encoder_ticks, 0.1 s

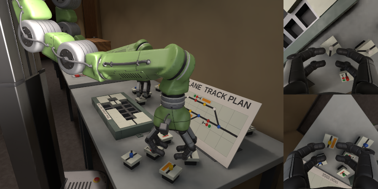R joints 30 12 46 39 139 120 -49, 516 -451 80, 0 0 -100, -93 37 0, 24, tips 18 -20 130, 18 20 130, -18 20 130, -18 -20 131. L joints -15 -6 33 79 130 135 41, 462 93 50, 0 0 -100, 25 97 -1, 24, tips 18 20 131, 18 -20 131, -18 -20 131, -18 20 131. Torso joints 768. Base. Camera 429 -902 423, 2 94 -34, 100 -3 -2
2392,2180,2573,2496,3631,3412,1487,24,18,-20,130,18,20,130,-18,20,130,-18,-20,131,1876,1981,2419,2951,3530,3579,2511,24,18,20,131,18,-20,131,-18,-20,131,-18,20,131,768,0,0,2048

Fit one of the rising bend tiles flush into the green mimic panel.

2393,2180,2573,2497,3631,3413,1487,24,18,-20,130,18,20,130,-18,20,130,-18,-20,130,1876,1987,2391,2950,3557,3539,2539,17,18,17,129,18,-15,129,-18,-16,129,-18,15,129,768,0,0,2048
